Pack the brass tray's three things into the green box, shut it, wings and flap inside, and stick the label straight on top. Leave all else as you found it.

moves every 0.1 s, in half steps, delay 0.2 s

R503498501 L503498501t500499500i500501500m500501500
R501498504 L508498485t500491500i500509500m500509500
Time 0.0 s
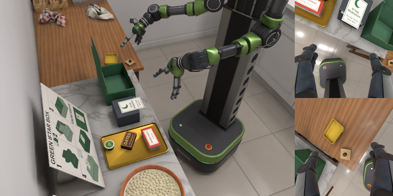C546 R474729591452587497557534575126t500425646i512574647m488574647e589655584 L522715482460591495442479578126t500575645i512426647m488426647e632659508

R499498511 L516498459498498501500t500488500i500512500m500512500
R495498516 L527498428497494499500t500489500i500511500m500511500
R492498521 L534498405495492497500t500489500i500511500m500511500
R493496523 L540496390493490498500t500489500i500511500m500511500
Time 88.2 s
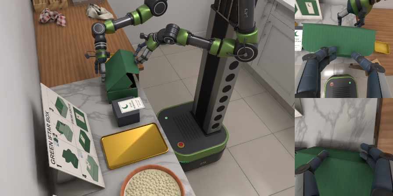C546 R437733522489596475462519591080t500451645i512548646m488548646e512665590 L487710529433572483476500597036t500527646i512474647m488475648e611670496

R556448503531512517500 L497518499501500496500
R550462505526510517500 L496522499501500496500m500499500
R541474504521508512500 L491528499503500495500m500499500
R527488504513506506500 L487532498502500493500
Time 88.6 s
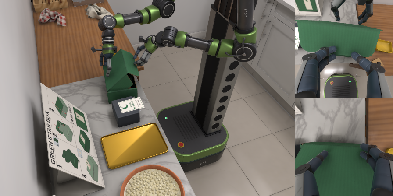C546 R446722523478597491466501594080t500451645i512548646m488548646e523669592 L486714529435574484476500597036t500527646i512474647m488474647e610670497

R513496502 L484532497502500493500m500499500
R507502502503502501500 L482530497501500491500m500500499
R508506504 L484526497502502493500m500501499
R507504502 L489516497503502495500
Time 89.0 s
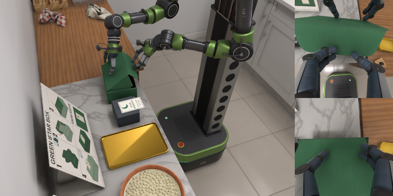C546 R450720524474597499470492595080t500451645i512548646m488548646e528671593 L484719529438577484476500597036t500527646i512475646m488473647e607671499

L496508499
Li500498501
L498500501500500500500
hold
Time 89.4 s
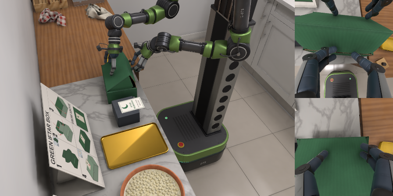C546 R450720524473596500471492595080t500451645i512548646m488548646e528671593 L482722528440579486477500597035t500527646i512475646m488474646e604672500

hold
R499504503 L492500501499500498500i500497501
R496506501 L485500500501498496500
L483500499501498496500
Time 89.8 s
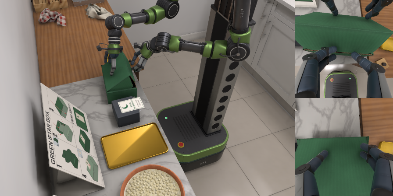C546 R450720524473596500471492595080t500451645i512548646m488548646e528671593 L482722528440579486476500597035t500527646i512475646m488474646e604672500

R498506501 L487500498501498496500i500498501
L491498499
hold
L498498501
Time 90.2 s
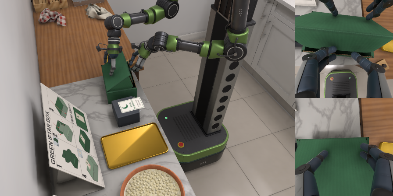C546 R450721524474596499470493595080t500451645i512548646m488548646e528671593 L480723528443581485475500597036t500527646i512474646m488474646e601673501

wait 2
R507508502502500499500t500500501 L503508501501502497500
R510514505502502499500 L505518503502502493500
R512518505502504499500 L509526501
R512520505 L511526503
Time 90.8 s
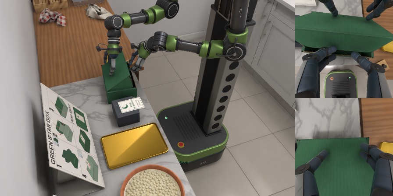C546 R450721524474596499470493595080t500451645i512548646m488548646e528671593 L480723528444581485475500597036t500527646i512474647m488474646e600673501

R512520505502502499500 L511522503
R510518505502502499500 L509518503
R508516504
L503502501
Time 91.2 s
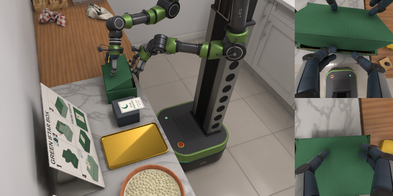C546 R451723524474597499473493596080t500451646i512548646m488548646e529671594 L482728528446583486476500597036t500527646i512474647m488474646e600673501

Li500499500
hold
Rt500499499
Lt500497500i500503500m500503500
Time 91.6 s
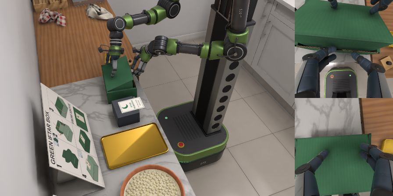C546 R452724525474597499473494596080t500451646i512548646m488548646e530671595 L483730529446583486475500597036t500527646i512473647m488474646e601673501

R505510503 L500496500t500493498i500506498m500505499
R507512502502500499500 L503494501t500484495i500513496m500512497
R508514504500502500500 L505492503t500476490i500520493m500518494
R508516504t500499501 L512490505t500504502i500499501m500498501
R508516504500502500500 L527486504496502501500
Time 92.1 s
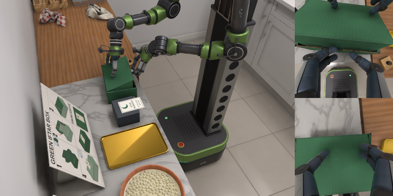C546 R452724525474597499474494596080t500451645i512548646m488548646e530671595 L483729528446583486475500597024t500520644i512478645m488479645e601673501

R508516504500502500500t500500501m500500501 L538482500490506501500
R508520504498502501500 L537484492480512502500
R507520502 L529490480470518504500
R507518502 L522498472464520505500t500501500
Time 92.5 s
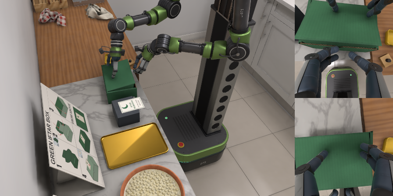C546 R453726525474597499475495597081t500450645i512548646m488548647e531672596 L486727529445582485477502597026t500522645i512479646m488479646e604672500

R505512503499500498500m500499499 L519502467461522504500
R504494501 L518504465461522504500
R503474501 L517504463459522505500
R502458499 L519504460460522507500
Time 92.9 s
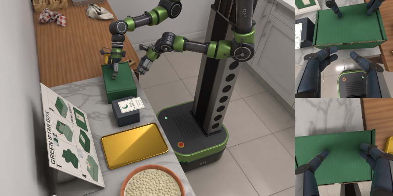C546 R453729525474597497476496597080t500451646i512548646m488548647e532672596 L491726524441577476488522597029t500524646i512477646m488478646e608671498

R503454501 L518504458460522507500
R503468501 L517504457462522506500
L517506455461522504500
L518508452461522504500
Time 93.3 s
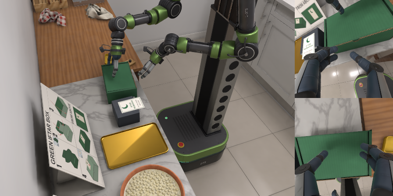C546 R454723525474597497476496597080t500450646i512548646m488547646e532672596 L493727517434568466500545589029t500524646i512477646m488478646e612670497

L518508450459522505500
L518508446460520507500
L515510443460522507500
L514512441460522507500
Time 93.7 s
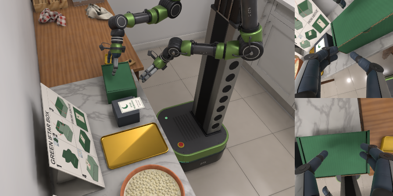C546 R454721525475597498476496597080t500450646i512548646m488547646e532672596 L496728508427557461510565575029t500524646i512477646m488478646e617668497

L513512437459522505500
L511512436461520504500
L510514434461520504500
L508514434460522507500
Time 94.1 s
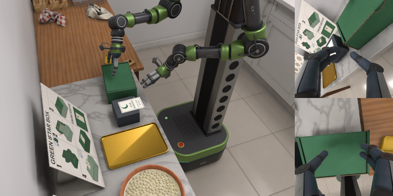C546 R454721525475597498476496597080t500450646i512548646m488547646e532672596 L498730497420544459517582555029t500524646i512477646m488478646e622666500

L508514434460522507500
L509514436460522507500
L511512442462520506500
L511510455468516504500
